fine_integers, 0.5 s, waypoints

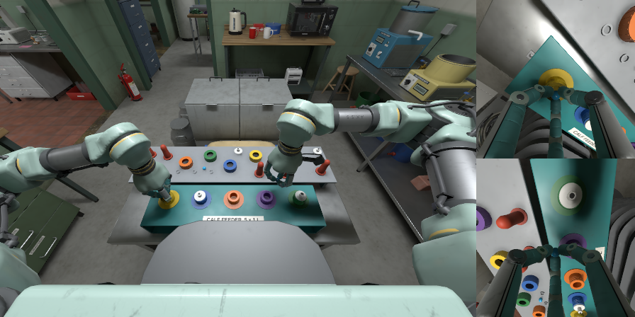R 390 -132 167, 1 0 -100, -77 63 -1, 10, tips 0 -13 146, 11 6 146, -11 6 146. L 351 248 132, 0 0 -100, 96 -27 0, 10, tips 0 13 146, 11 -6 146, -13 -7 146. Base. Head 0 50. Camera 102 1 619, 64 0 -77, 0 -100 0
38995,-13236,16728,-13445,28352,-99,997,0,-1341,14615,1123,649,14630,-1107,594,14646,35138,24762,13227,24988,19035,-45,1039,0,1272,14564,1095,-586,14575,-1257,-714,14572,0,0,0,15,8730

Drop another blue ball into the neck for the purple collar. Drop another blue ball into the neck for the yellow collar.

35120,-9655,13384,-13220,28517,78,0,0,-332,14109,-77,-151,13930,193,-106,13846,35163,24803,13200,24989,19036,-51,0,0,366,14067,-104,114,13875,-42,9,13867,9,17,2,23,8723
